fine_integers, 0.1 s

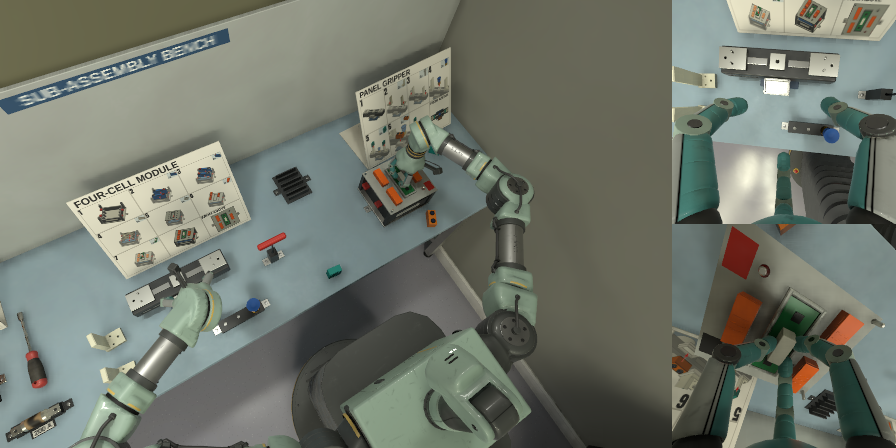R 569 -413 138, 0 2 -100, 0 100 2, 20, tips 0 -18 147, 15 11 147, -15 11 147. L 493 314 236, 39 9 -92, 54 -83 15, 92, tips 0 54 147, 46 -27 147, -46 -27 147. Base. Camera 180 207 1218, 29 -29 -91, -52 -85 10
56877,-41260,13772,70,-31395,-240,2035,0,-1757,14704,1538,1054,14730,-1494,1057,14703,49343,31428,23580,29050,9049,6301,9183,0,5444,14699,4624,-2727,14682,-4623,-2715,14675,0,0,0

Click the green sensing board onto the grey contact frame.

56884,-41207,12735,76,-31401,-239,516,0,200,13657,584,-336,14020,-547,-316,13989,49356,31415,23583,29044,9051,6301,9256,0,5464,14699,4679,-2819,14676,-4679,-2805,14669,3,-5,-5
